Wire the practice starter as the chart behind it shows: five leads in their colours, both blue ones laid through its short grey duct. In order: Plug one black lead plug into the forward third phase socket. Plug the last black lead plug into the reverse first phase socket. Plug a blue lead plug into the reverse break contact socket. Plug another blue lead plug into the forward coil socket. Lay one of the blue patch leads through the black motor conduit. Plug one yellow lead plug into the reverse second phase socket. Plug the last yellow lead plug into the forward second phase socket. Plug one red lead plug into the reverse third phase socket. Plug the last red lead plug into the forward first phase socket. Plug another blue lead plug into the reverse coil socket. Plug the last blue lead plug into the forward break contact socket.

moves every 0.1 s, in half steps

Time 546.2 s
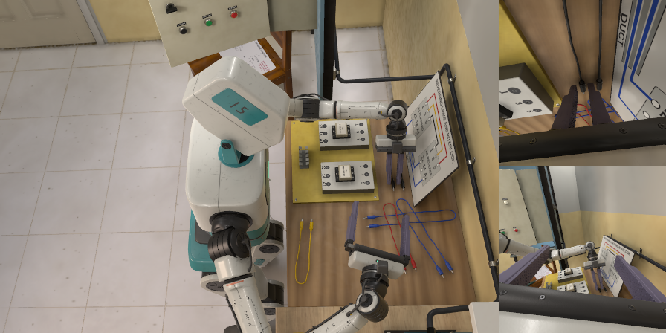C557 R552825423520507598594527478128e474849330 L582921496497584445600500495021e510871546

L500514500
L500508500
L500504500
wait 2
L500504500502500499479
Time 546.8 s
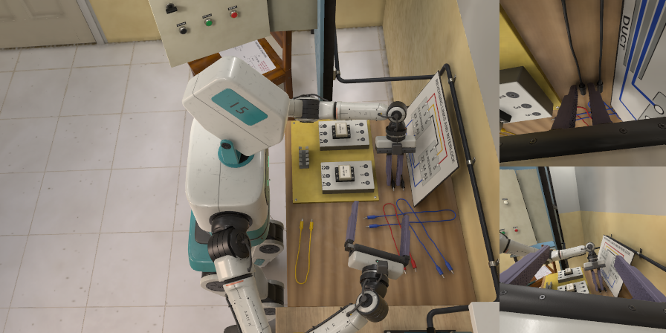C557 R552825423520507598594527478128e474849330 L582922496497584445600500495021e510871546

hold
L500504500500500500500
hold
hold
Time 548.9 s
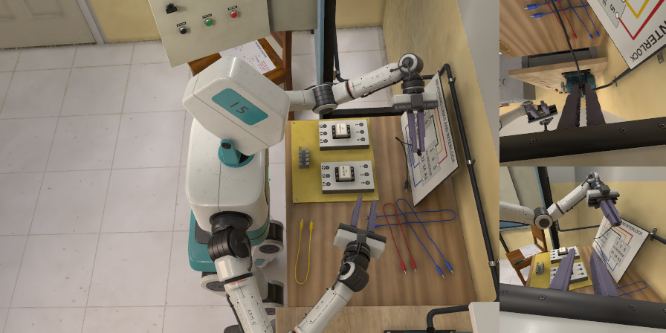C557 R547848443525526593594517470030e476850332 L591848483502546411600500502010e523853542

R508546529492502499500 L504426505480496500500
R510544527490502500500 L504430505483496500500
R512544526490500500500 L502432503484498502500e510482493
R513544525492500499500 L502432503487498502500e510478490
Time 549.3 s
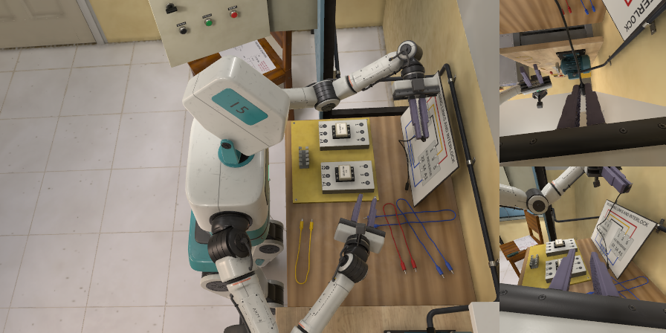C557 R549858449526532591594514468030e481854335 L591832484504533406600501505010e525849542

R515546524492502499500 L501440502491496501500
R515546524492502499500 L498446504493496500500
R517544523492502499500 L498460507493496500500
R518544521492502499500 L498474504496496501500
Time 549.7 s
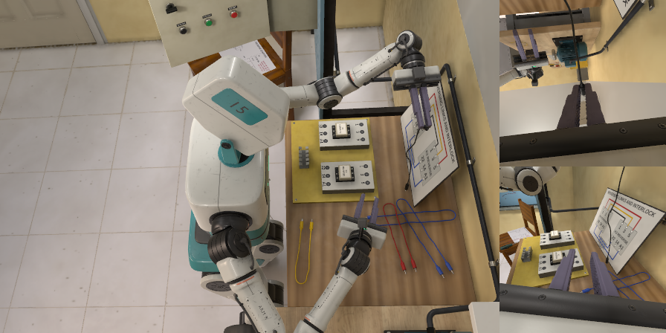C557 R553868455527537589593511466030e486857339 L591820485507528404600502507010e526845542

R518544521492500499500 L495488504
R519544523492500499500 L494496505500498500500
R521544522493502498500 L494502505503496500500
R521544519493502498500e520510520 L494502502504496502500
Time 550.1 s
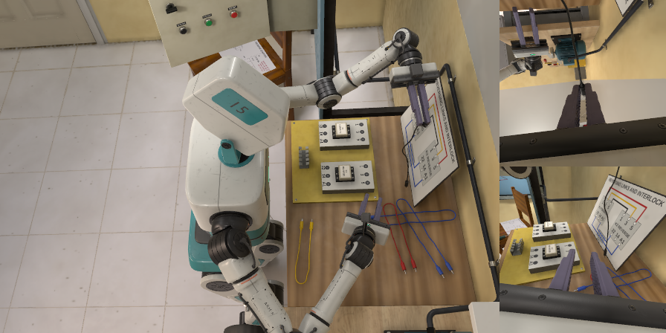C557 R557878460528542586593508465030e490861345 L590819486509528404599502510010e525847543

R521544519493500500500 L493502500506498501500
R523542518493500500500 L493504500510498500500
R523544518492502499500 L494506502512496499500e497494517
R523544518493502498500 L491506501513496501500
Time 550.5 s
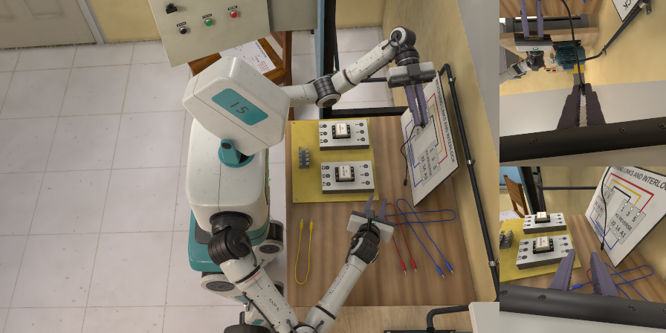C557 R562888464529546584593506465030e495864350 L588820486511534407599502513010e525846545

R524542520494502499500 L491510501514498499500
R526542518494500499500 L494514499514498499500e498492514
R526542516494500499500 L496518501512498499500e495498516
R525542517493502500500 L496522501509498499500e495502516
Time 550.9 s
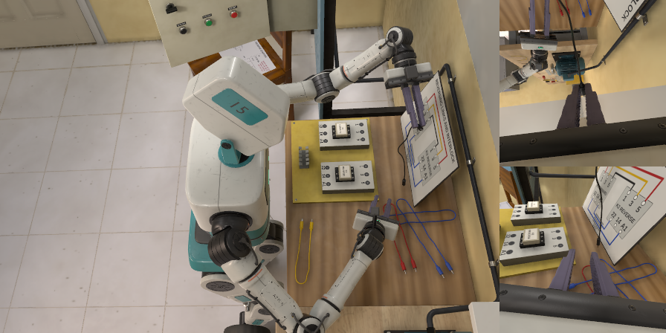C557 R567897469529550582593503464030e498867357 L587823486513544411599500515010e524845548

R526542516492502499500 L497524500506500501500e492506513
R526542516 L499522498e491508514
R523538515496500498500 L500518500500500500500e493510508
R519532513494500499500 L501514502
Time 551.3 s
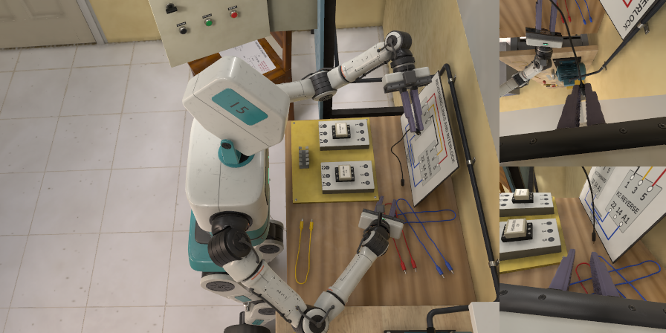C557 R573906472530553579593501464030e502870363 L587827486513546412599500515010e522847551

R516522508 L500508500
R510514503 L500506500
R504506502
hold
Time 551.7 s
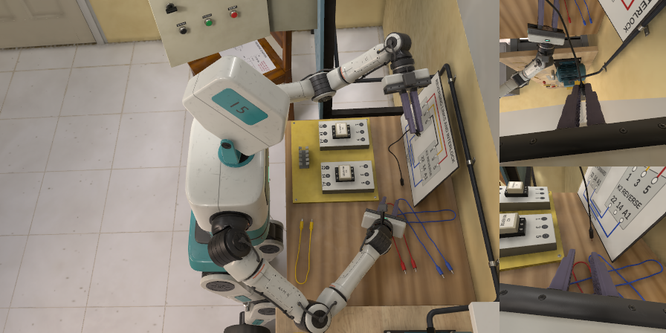C557 R575910474530554579593500464030e503870366 L587829486513546412599500515010e522848550

hold
hold
R506502508495502496500
R515506521487502492500
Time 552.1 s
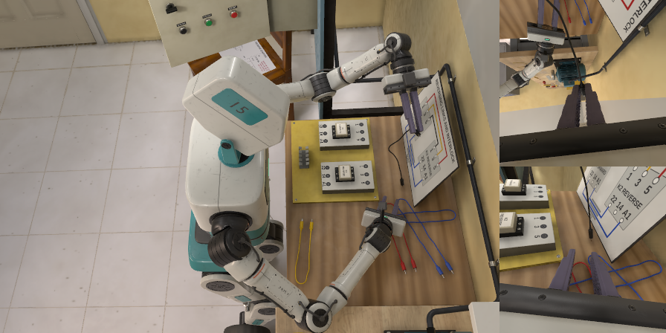C557 R576910475532556577593497463030e504870367 L587829486513546412599500515010e522848550

R527508540479502485500 L500500500
R536512553473502480500
R538512556473502480500
R535514551477502482500
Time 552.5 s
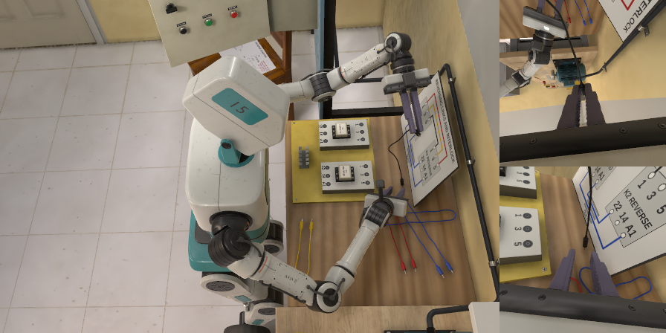C557 R583913486541564565591478465030e511869380 L587829486514546412599500515010e522848550

R528514542487502489500
R521514532495502496500
R516516525
R513516525
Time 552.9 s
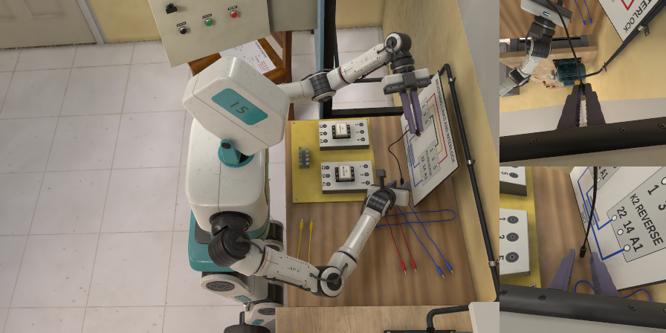C557 R588916494544565562590473465030e514868390 L587829486514546412599500515010e522848550

R510510517
R505506511
R504504505
hold
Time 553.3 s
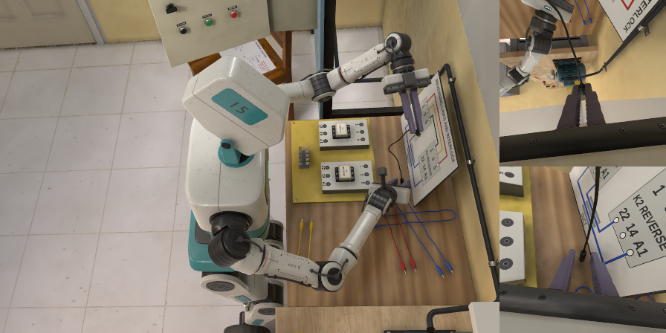C557 R589918496544565562590473465030e514868394 L587829486513546412599500515010e522848550

hold
hold
R500500500500500500470
hold
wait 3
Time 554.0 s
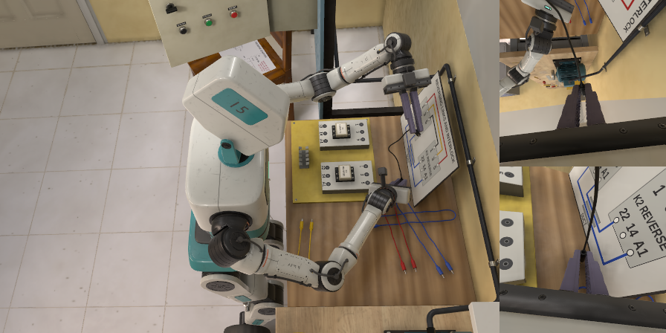C557 R589918496544565562590473465011e514868394 L587829486513546412599500515010e522848550

hold
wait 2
R500492500 L499502506504502492500
R500484500 L495506514506504481500
R494472502501498502500 L490514524510506466500
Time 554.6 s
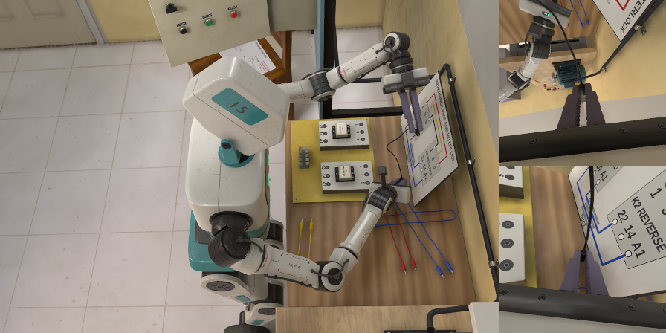C557 R589916496544565562590473465010e515868394 L586829487515547413599493514010e521849552

R489460508502494503500 L487520537516510451500
R484450512504492505500 L484526546524514441500
R477446517505490506500 L482530550526518434500
R473446520508486507500 L482534553530520433500e453534541
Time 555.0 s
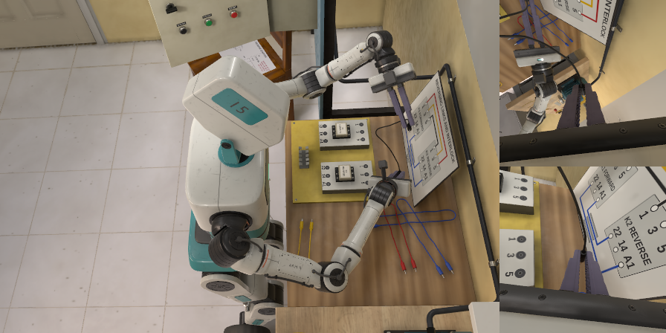C557 R586906498538565566592477469010e517864392 L583835497529551419587450499010e513855561

R471448521509486509500 L482536553535520432500e449534539
R469446522510486510500 L482540553539520435500e443532541
R466448525510484510500 L482542553540520436500
R464448526510482510500 L481546556542522439500
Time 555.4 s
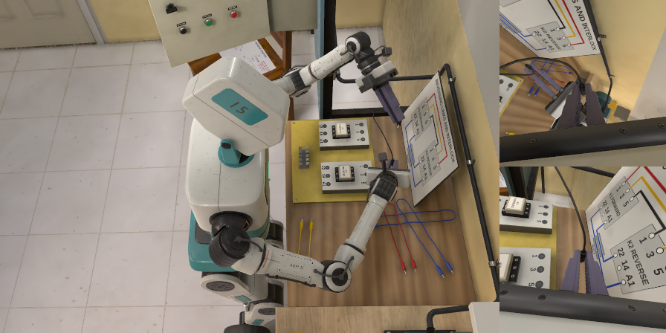C557 R579894503526562574597486478010e519861392 L579844509545555430550419469010e500863570

R463450524510482510500 L481550556546522441500
R462454526511482512500 L482554553549522442500
R460460527511482512500 L482556553552522445500e417528526
R463476524510484510500 L481558556554522448500e415528520
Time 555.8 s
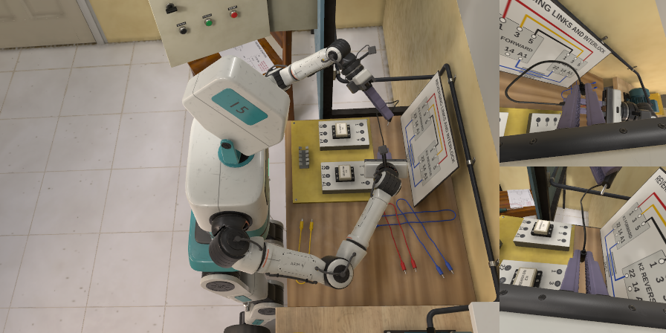C557 R570884509510558581600496491010e520859394 L574855521559556442506425434010e482869577

R469494518506488508500 L480562554556522452500e412526515
R474516512504492505500 L480566554560522454500e408524510
R479534505 L480568554560522456500e407522501
R482546503 L479574550557520463500
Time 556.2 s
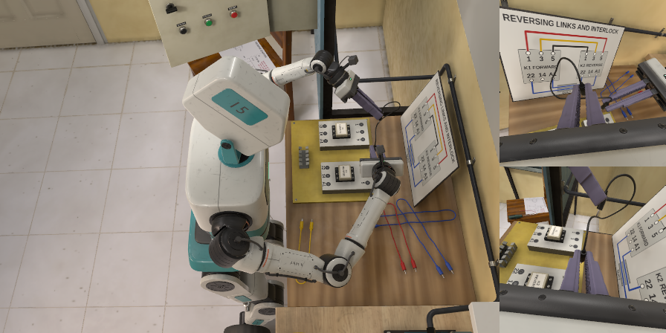C557 R564886512502555583600500498010e519862395 L570869533571555457472465410010e462874579

R486548501 L477578544552516469500
R486550501 L476582532536512478500
R487548499 L475586520522508486500
R490542500 L477586512511502495500
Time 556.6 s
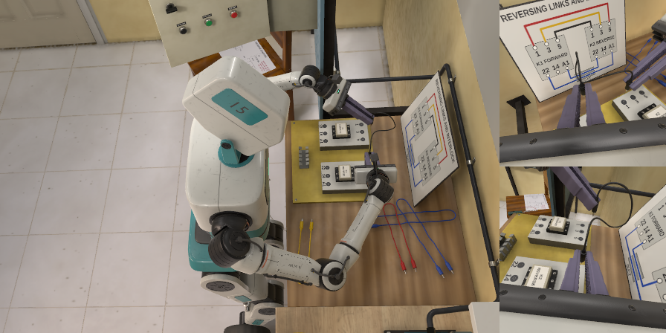C557 R561897512502555583600500498010e516867395 L564887540577554466460498408010e443879574

R494536499 L478580504504500499500
R497528500 L483566500
R499520498 L490550500
R500512500 L494532499
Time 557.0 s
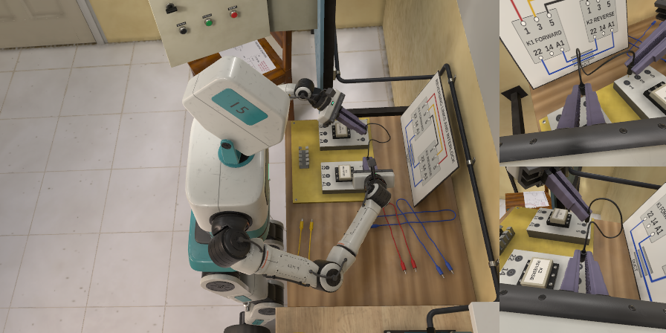C557 R560904512502555583600500498010e514870395 L561902541577554467460500408010e435881568

R500508500 L499518498
L500506500
hold
hold
hold
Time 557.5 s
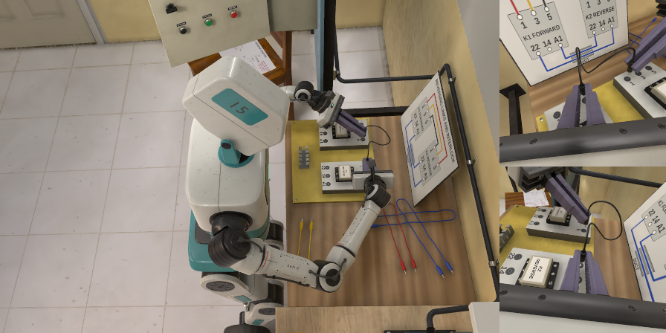C557 R560905512502555583600500498010e513870395 L560904541577554467460500408010e435881568

R500502500501500502500 L500502500
R498506501 L498506501
R497510502503500500500 L496510501
R497512502 L496514501
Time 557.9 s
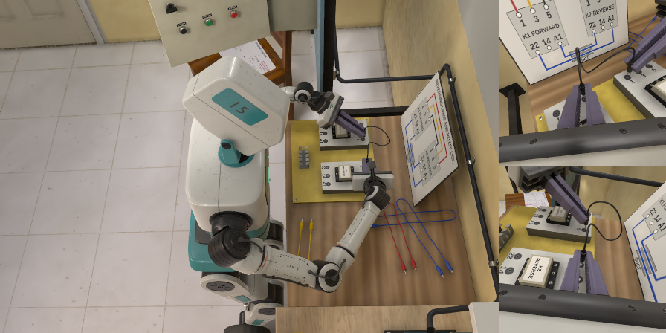C557 R559906512502554584600500498010e513871395 L560906541577554467460500408010e434882567

R498516501 L497516500
R500516500 L500516500
R500512500 L500514500
R501510502 L500510500
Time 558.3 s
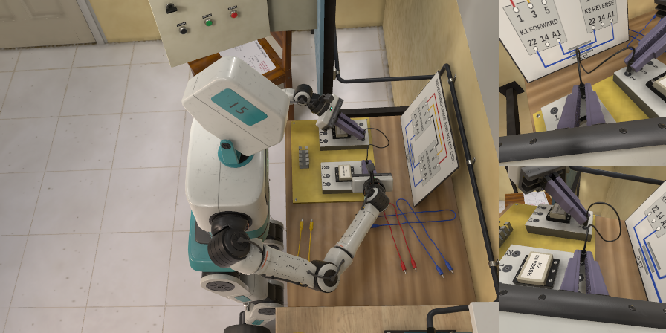C557 R559908512502554584600500498010e512872396 L560908541578554467460500408010e433882567

R501510502
L500508500
hold
hold
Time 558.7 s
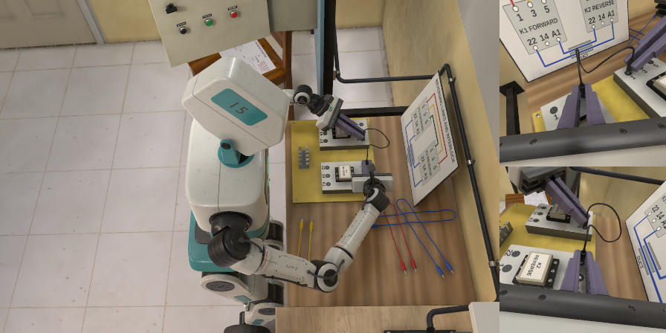C557 R559909512502554584600500498010e512872396 L560909541578554467460500408010e433882566

hold
L500512500
L498520501
L495528504
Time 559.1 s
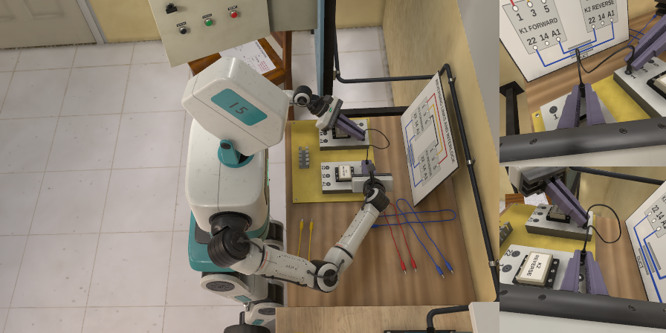C557 R559909512502553584600500498010e512872396 L560910541578552466460501408010e432882566

L495536504500500503500
L495534504
L494530502
hold
R500510500 L497528502503500508500
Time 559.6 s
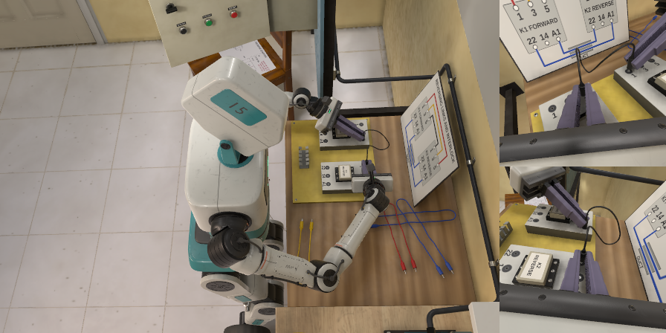C557 R559909512502553585600500498010e512872396 L560911541580550466460501408010e431882565

R500516497 L497522502
R500526497498500501500 L498514501
R501536494 L500504500
R500538493498500501500 L500498500
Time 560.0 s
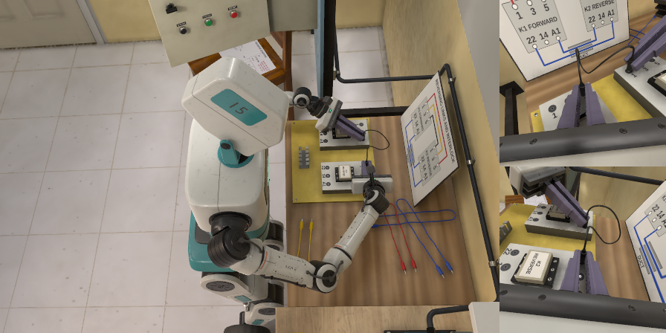C557 R559910512502552586600500498010e511873396 L560911541578552466460501408010e432882565

R501542492 L500496500
R500542490
R500534493
hold
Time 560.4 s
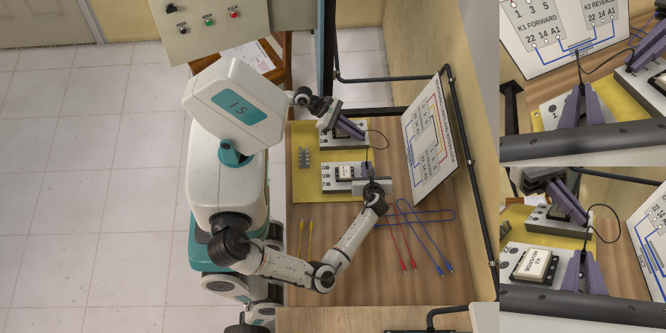C557 R559911512502550587600500498010e510875396 L560911541578553467460501408010e433882566

R501526494
R500516497
R500506497
R500496500
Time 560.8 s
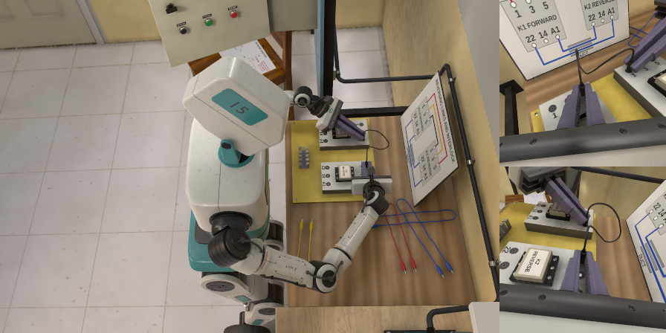C557 R559911512502552585600500498011e510874396 L560911541578554467460500408010e433882566

R500494500
hold
hold
R500494500500500500511 L500496500500500500511
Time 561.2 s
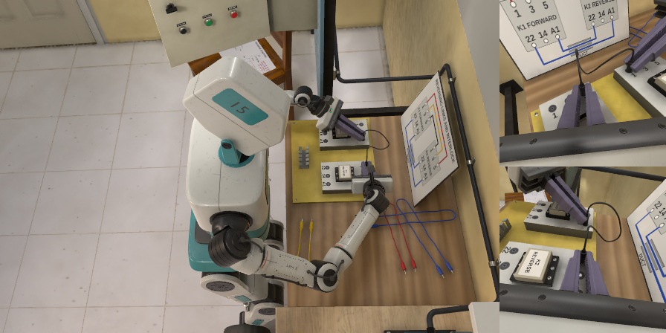C557 R559911512502554584600500498010e511873396 L560911541577554466460500408010e433882566

hold
hold
R500494500503500500500 L500496500
hold
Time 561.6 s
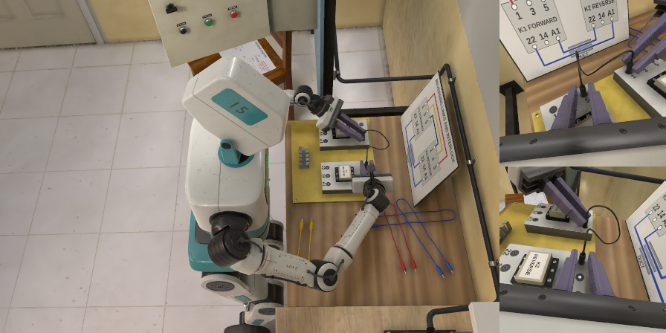C557 R559910512502553585600500498021e511872396 L560910541577554467460500408021e433882566

hold
hold
hold
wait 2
R499494491 L496496501
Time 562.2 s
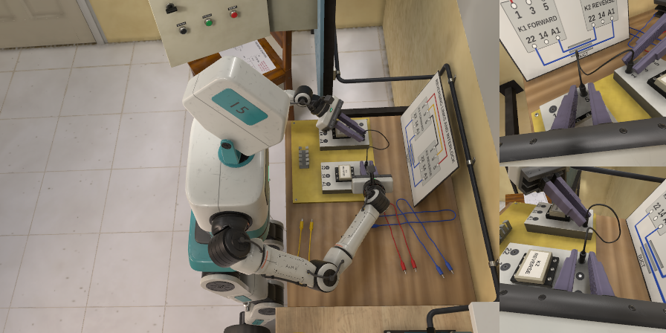C557 R559910512501553585600501498021e511873396 L560910541577554466460500408021e433882566

R499482481 L489490505
R500460470 L481478509
R501446460497500502500 L473468510
R500442453491504511500 L471458511
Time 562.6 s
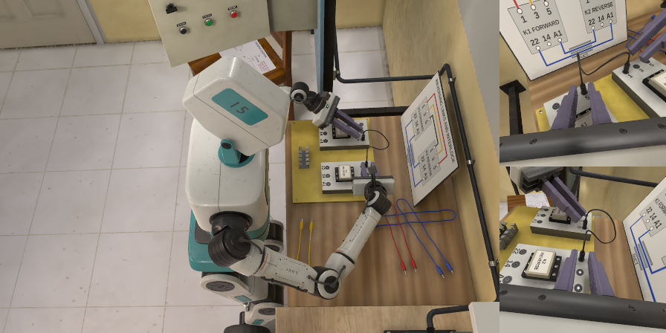C557 R559902506501554584600501497021e513870389 L556906542577554467460500408021e429880567

R501446450487510522500 L474452512
R501466447477516537500 L484450505
R501486447468522548500 L496454495
R504502445463530552500 L514462482
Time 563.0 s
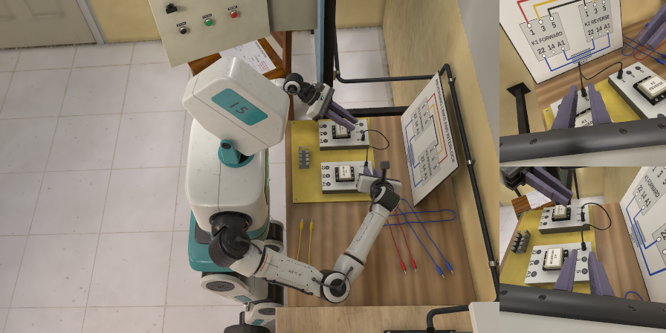C557 R560895494496567574595525483021e518860385 L552895543577554467460500408021e427876570

R503510443459534552500 L529468472
R502514442458538551500 L537478463
R502514442454540546500 L541484458
R502516442452542543500 L544488455
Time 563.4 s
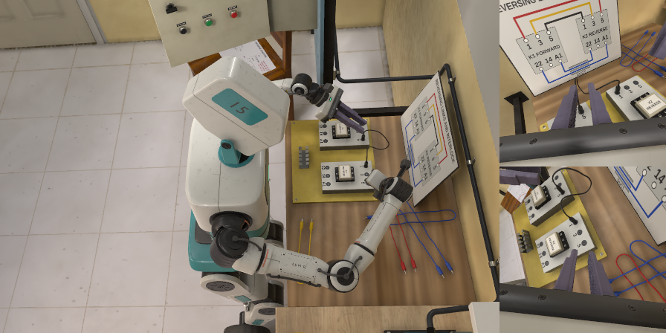C557 R560897481485584551571545446021e524849388 L560889536577554467460500408021e438879572

R505518442451544538500 L545490457
R505522439449546532500 L545494457499500498500
R504524440448546528500 L544500455
R503526443448546523500 L543504454
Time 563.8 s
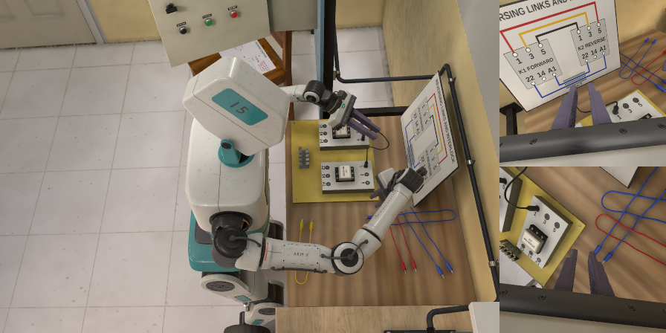C557 R561902468475594524535532412021e527842397 L570888526578553467460500408021e452883570

R504528445449544518500 L543508457
R504530455457534512500 L539510462
R501528467469524508500 L534510465500500500500
R500524483482514503500 L524506475
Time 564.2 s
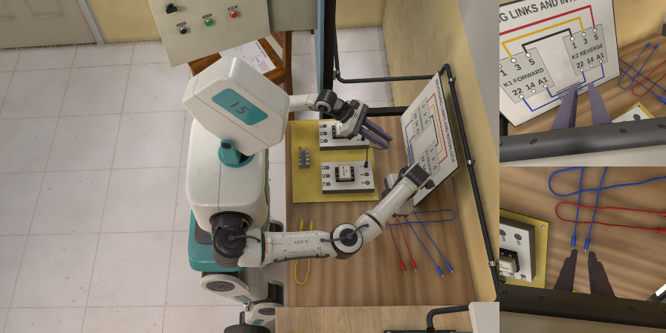C557 R562908458468595501507503400021e527839408 L579890517578554467460500408021e463887565

R500518493493506500500 L513502488
L506502495
hold
hold
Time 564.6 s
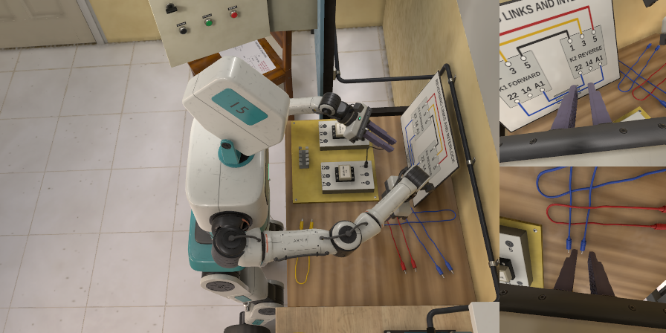C557 R562910457468595498504500400021e527840410 L581891515578553467460500408021e465887563

R502500499
R502502499
R500508500
R497516502
R496528501
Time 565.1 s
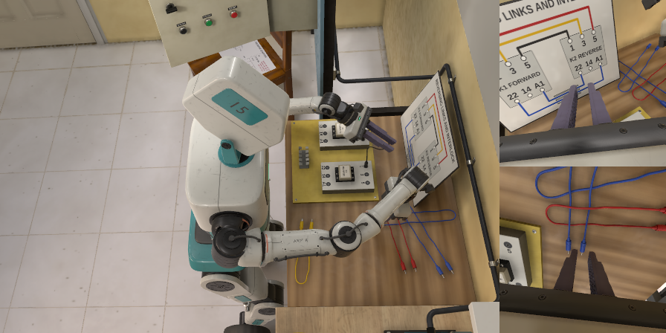C557 R562912457468595499504500400021e527841410 L581891515578553467460500408021e465887563

R494538499500498500500
R493538500
R496532501
R497526500
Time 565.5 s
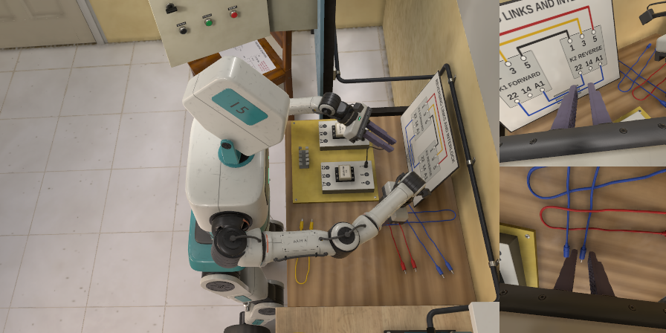C557 R561920457468595498505500400021e526844411 L581891515578553467460500408021e465887563

R498522501
R500516500
R500510500
hold
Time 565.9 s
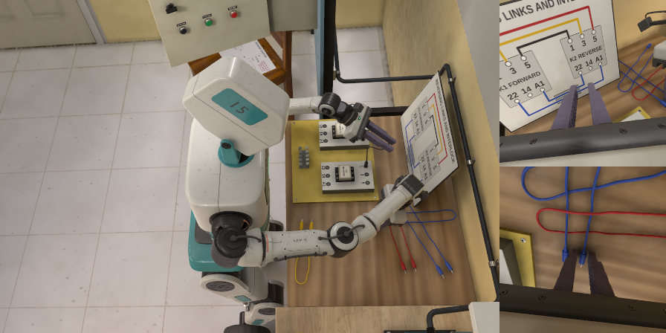C557 R561923457468595498505500400021e525846412 L581891515578553467460500408021e465887563

hold
hold
R500506500500500500479 L500500500
hold
hold
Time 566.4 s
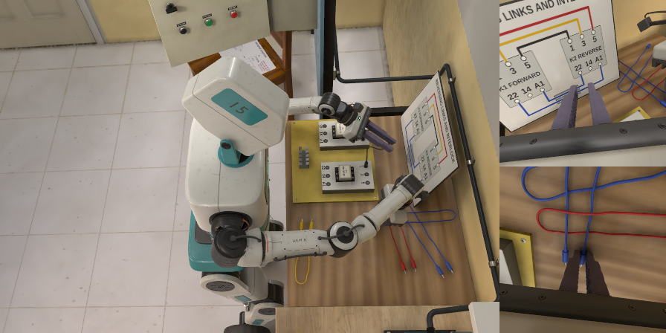C557 R561923457468595498505500400011e525846412 L581891515578553467460500408021e465887563

hold
R499506498
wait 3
R499496498 L499500498500500500509
R499482498 L496500495500502500500
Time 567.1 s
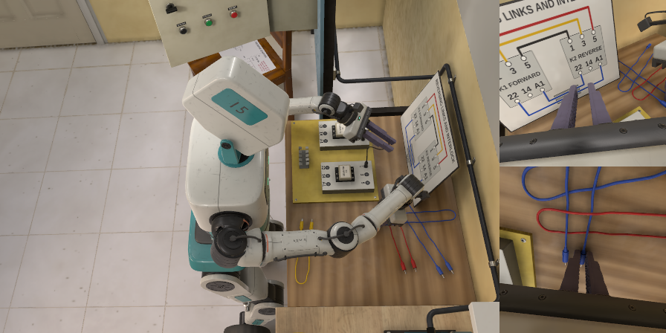C557 R561923457468595498505500400011e525846411 L581891515578553467460500408021e465887563

R496454498504494499500 L492500489500506500500
R493430498509486496500 L487500485501508502500
R486406495514476492500e509474431 L483500480501508502500
R481390494518466487500 L482498476501508502500
